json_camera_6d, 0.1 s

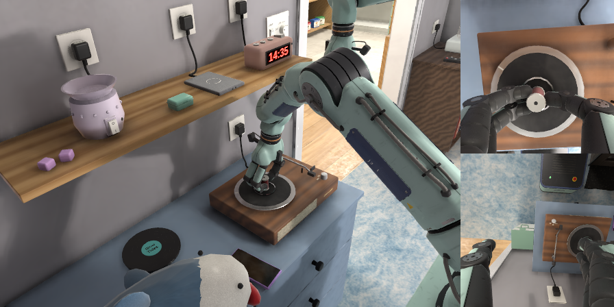R 337 -197 1131, 7 84 53, -70 42 -57, 152, tips 0 -92 177, 15 90 178, -15 90 178. L 110 96 1155, -4 78 62, 70 -42 58, 17, tips 0 22 158, 15 -18 160, -15 -18 160. Camera 802, -7 -84 -53
{"right": {"position": [0.337, -0.197, 1.131], "rotation": [0.709, 0.335, -0.621, -0.702, 0.420, -0.575], "gripper": 0.152, "thumb": [0.000, -0.092, 0.177], "index": [0.015, 0.090, 0.178], "middle": [-0.015, 0.090, 0.178]}, "left": {"position": [0.110, 0.096, 1.155], "rotation": [-0.710, -0.458, 0.535, 0.703, -0.418, 0.576], "gripper": 0.017, "thumb": [0.000, 0.022, 0.158], "index": [0.015, -0.018, 0.160], "middle": [-0.015, -0.018, 0.160]}}

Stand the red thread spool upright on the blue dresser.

{"right": {"position": [0.337, -0.197, 1.131], "rotation": [0.708, 0.335, -0.621, -0.702, 0.420, -0.575], "gripper": 0.152, "thumb": [0.000, -0.092, 0.177], "index": [0.015, 0.090, 0.178], "middle": [-0.015, 0.090, 0.178]}, "left": {"position": [0.106, 0.089, 1.147], "rotation": [-0.710, -0.458, 0.535, 0.703, -0.418, 0.576], "gripper": 0.002, "thumb": [0.000, 0.019, 0.157], "index": [0.015, -0.013, 0.158], "middle": [-0.015, -0.013, 0.158]}}
